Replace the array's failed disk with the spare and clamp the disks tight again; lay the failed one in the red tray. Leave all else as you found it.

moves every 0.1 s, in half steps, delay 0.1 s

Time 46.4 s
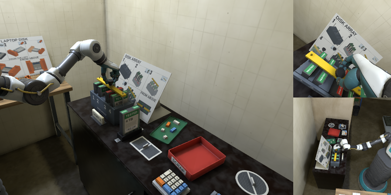C530 R455612488500600499556501583027t516528623i523571625m506569625r490540562l479539556e396591409

R496494499502388501500t501523492i499484496m500487496r500500497
R494494498502404501500t501513497i499492498m500493498r500500499
R494494498502434501500t500502500i500499500m500499500r500500501l500499501
R492494497502480501500t501499500i500502500m500502500
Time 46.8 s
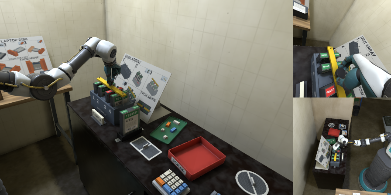C530 R456612489501600500495500600029t515526624i523571625m506569625r490540560l479540554e405581409

R492496497499538502500t501497500i500504500m500504500
R492496497499582502500t501496500i500505500m500504500
R494496498500604500500
R496496499500612500500i500501500m500501499
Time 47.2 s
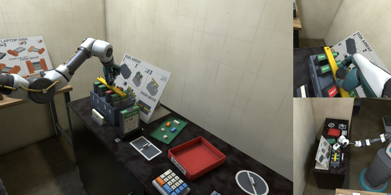C530 R455611488500600499537501593038t515522624i524576626m506574625r490540561l479539555e400589408

R497498500500618500500i500499500
R497498500500620500500t500498500r500500501l500500501
R496496502498618499500m500499500
R496494502498612499500t500501500i500497500m501499501r500500505l500500504
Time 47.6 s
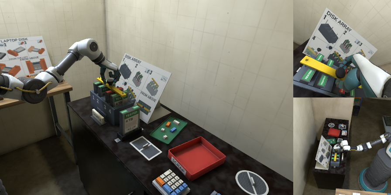C530 R455612488499600500593501537039t515521624i523575626m506574624r490540562l478539556e388589417

R497494500500588497500t500504501i500495500m501497501
R497494498500558497500i500494500m500496501
R498496496498506499500t500504500i500495500m500495500
R498496496498454499500t500505499i500497499m500498499
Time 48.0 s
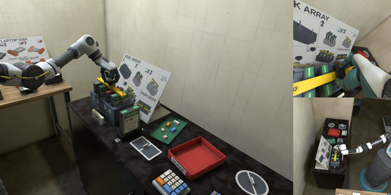C530 R455611489500600500600500498032t515524625i524571626m506571626r490540566l478539559e386580423

R496496495500418500500t501514496i499493498m500494497r500500497l501501498
R495496496500398500500t501516496i499492498
R497496498500386500500t500515496i499490498m500494498r500500497l501501497
R497494498500380500500t500518494i499487497m499492497r500500497
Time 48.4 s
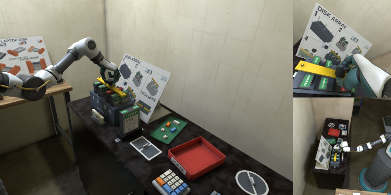C530 R455612488500600499581500559029t516527624i524571625m506570625r490540563l479540557e391591413

R497494498502380501500t501520494i498486497m499490497r500500497l500500498
R496494499502384501500t501520493i498486496r500500497l500500498
R496494499502392501500t501518494i499487497m500491497
R496494499502414501500t501508498i500494499m500496499r500500499
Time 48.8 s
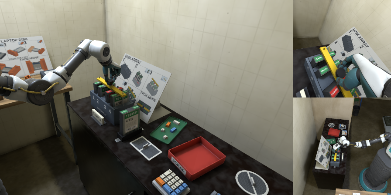C530 R455612488501600499515501599028t515527624i523571625m505570625r490540560l479540555e403586408

R494494498502444501500t501500500i501501500m500501500r500500502l500500501
R494494498502470501500t501498500i500503500m500503500r500500502
Rt501496500i500505500m500505500
R495494496
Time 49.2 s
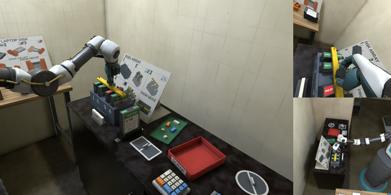C530 R455611489500600500488500599034t515524624i524574625m505573625r490540562l478540556e406579409

Ri500501500m500501500
Rt500497500r500500502l500500501
R498498499499510502500m501500500l501499502
R498496499497546500500t499497500r500500502l501499503
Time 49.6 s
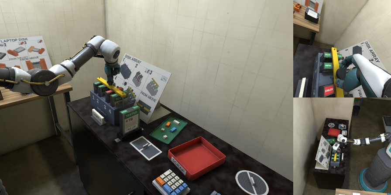C530 R455611488500600500490500600039t516521624i524575625m506574625r490540563l479540557e406580409

R496496499498580499500r500500502
R494496498501602498500l500500502
R493496500501610498500r500501501
R494496501500614500500
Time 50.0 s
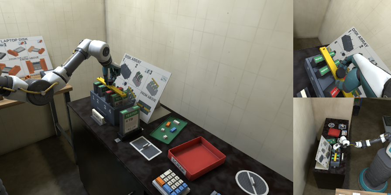C530 R455612488499600500551500586041t515519624i524575625m506575625r490540565l479539559e397591408

R496496502498620499500r500500501
R497496500498618499500
R496494502498614499500
R497494500500594497500t500504501i500495500m500496501
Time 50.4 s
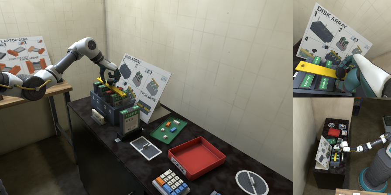C530 R455612489499600500597501523041t515519624i524575625m506575625r490540566l479539559e387586419

R497494498498564496500
R497496498498516499500t500504500i500495500m500495500
R497494498500464500500t500501500i500499500m500499500
R498496496500426500500t501509498i499495499m500495498r500501499l500500499
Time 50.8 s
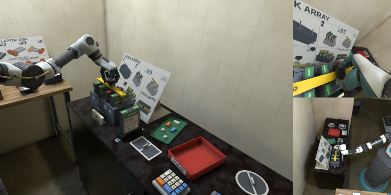C530 R455612489500600500600500506033t515523624i524571626m506571626r490540566l479539559e386583422

R496496495500402500500t502521494i498489497m500490496r500500497l500500497
R497496498500388500500t503531488i498483495m499485494
R497494498500382500500t502528490m499487495r500500497
R496494499500380500500i498482495m500486495r500500497l501501498
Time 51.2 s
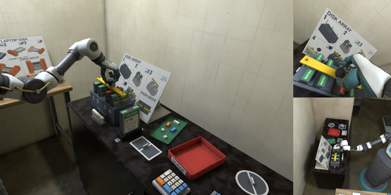C530 R455612488500600499570501571027t516528623i524571625m505569624r491540563l479539557e393591411

R496494499502384501500t501525491l501501498
R496494499502388501500t501523492i498484496m500488496r500500497l501501498
R494494498502408501500t501512497i499492498m500494498r500500499
R494494498502436501500t501500500i500501500m499500500r500500501l500499501
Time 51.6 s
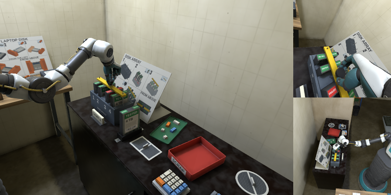C530 R456612489501600500503500600028t515527624i524571625m506569625r491540560l479540554e404583408

R492494497500486503500t501498500i500503500m500502500l500499502
R492494497499544502500t501497500i500504500m500504500
R492496497500586500500t501497500i500504500m500504500l500500501
R494498498500606500500i500502500
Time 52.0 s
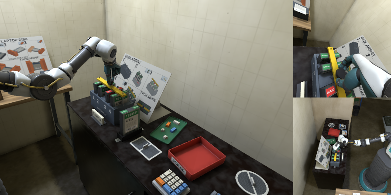C530 R455611488500600500520500598036t515524624i524575625m506573625r491540562l479540556e402587407

R496498499500614500500t500498500i500499500
R497498500500618500500i500499500
R497496500498620499500t500497500m500499500r500500501l500500501
R497496500498618499500r500500502
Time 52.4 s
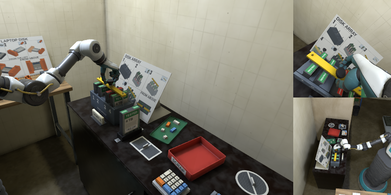C530 R455612488499600500584501554038t515522624i524575625m505574625r491540562l479540557e391591414

R497494500498614499500t500502500i500497500m501497500r499500504l500499503
R497494500500588497500i500495500m501496500
R498492499500554497500i500495500m501496500l500500502
R498496496498500499500t499503500i500499500m500496500
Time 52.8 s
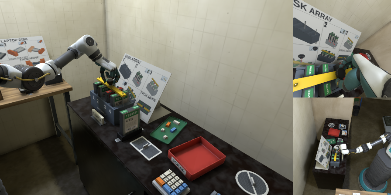C530 R455611489500600501600500497033t516523624i524571626m506571625r490540566l478539559e386580424

R496496495498450499500t500505499i499497499m500498499
R496496495500416500500t501518496i499490498m500492497r500501498l501500498
R497496498500398500500t503531489i498483495m499486494r500500497
R497496498500386500500t503534486i498480494m499483493l501500497
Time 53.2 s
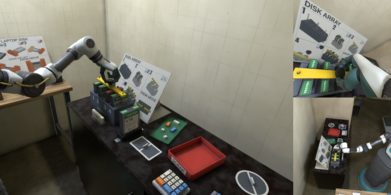C530 R455612488500600500590501543028t516527624i524571625m506569624r490540564l479539558e389589416

R497494498500380500500i497479494m499482494r500500497
R497494498500380500500t502530488m500484494r500500497l501500497
R496494499502386501500t502527490i498481495m501485495
R496494499502392501500t501520494i499486497m501489497r500500498l500500498
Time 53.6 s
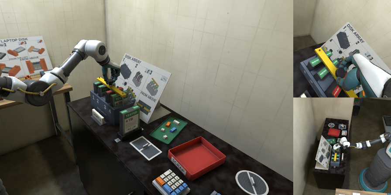C530 R455611488501600499531501595027t516528624i524571625m505569625r490540561l479539555e401588408

R494494498502416501500t501509498i499495499m500495499r500501500l500500501
R494494498500446503500t501500500i499501500m499500500r500500501
R492496497500474503500t501498500i499503500m499502500
Rt501497500i500505500m500504500r500500501
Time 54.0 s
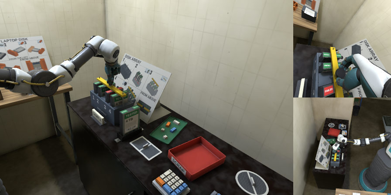C530 R455611489500600500488500599031t515525624i523572626m505570625r490540561l479539556e406579409

Rt500494500i500505500m501506500r500500502l500500502
R497496498t500494500i500501500m501505500
Rm501503500r500500502
Rm501500500r500500502l500500502
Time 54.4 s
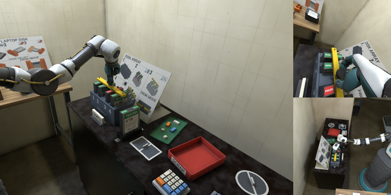C530 R455611488500600500488500599042t516519624i523575626m506576625r490540563l479539558e406579409

R497496498498514499500r500500502
R497496498498550499500t499500500r500500502
R497498498498584499500m500499500
R494496498501602498500
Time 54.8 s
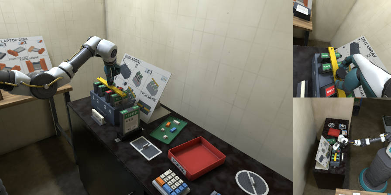C530 R455611488500600499518501598042t515519624i523575626m506575625r490540566l478539559e403586408

R493496500501610498500
R494496501500616500500
R497496500498620499500
R499496502498618499500
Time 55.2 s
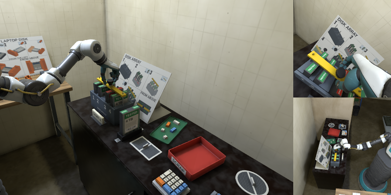C530 R455611488499600500582501557041t515519624i523575626m506575625r490540566l478539559e391591413

R496496502498612499500i500498500m500499500
R497494500500592497500t500504500i500495500m500495500
R497494498498562496500i500495500m500495500
R497494498498510499500t500504500i500495500m500495500
